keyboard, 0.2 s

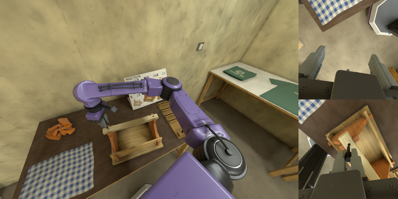R -231 445 285, 0 100 0, 7 0 100, 15. L -488 427 -107, 0 100 0, 98 0 -21, 94. Base. Head -38 44. Camera 726, 0 69 72, 100 0 0

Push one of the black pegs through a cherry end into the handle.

R> f5 w1 k1 x13
